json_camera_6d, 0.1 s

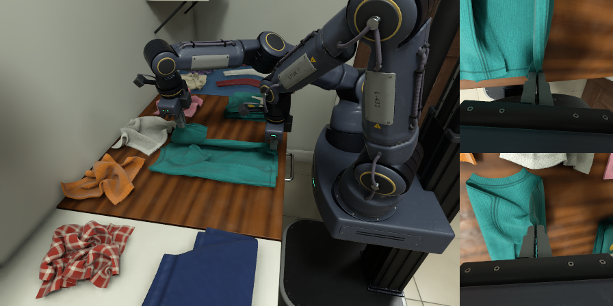R -146 -91 832, 7 60 80, 19 -80 58, 3. L 133 -27 839, 8 59 80, 19 -80 57, 2. Base. Camera 1349, -3 -80 -61
{"right": {"position": [-0.146, -0.091, 0.832], "rotation": [-0.980, -0.109, 0.169, 0.188, -0.796, 0.575], "gripper": 0.003}, "left": {"position": [0.133, -0.027, 0.839], "rotation": [-0.979, -0.104, 0.176, 0.187, -0.797, 0.574], "gripper": 0.002}, "base": [0.000, 0.000, 0.000]}

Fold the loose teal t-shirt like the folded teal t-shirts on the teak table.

{"right": {"position": [-0.147, -0.073, 0.825], "rotation": [-0.980, -0.169, 0.103, 0.197, -0.815, 0.545], "gripper": 0.003}, "left": {"position": [0.131, -0.019, 0.836], "rotation": [-0.979, -0.101, 0.177, 0.181, -0.831, 0.526], "gripper": 0.000}, "base": [0.000, 0.000, 0.000]}
